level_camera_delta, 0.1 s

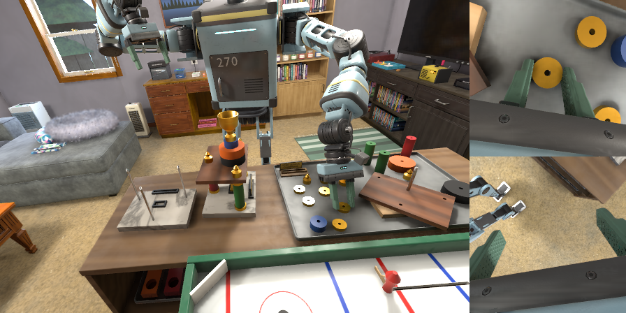R -302 101 861, 20 97 -16, -60 -1 -80, 110. L 268 479 479, 5 87 -49, -99 0 -10, 34. Base. Camera 1301, -5 52 85, 100 10 0

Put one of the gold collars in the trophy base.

R500500500 L500479500500500500498
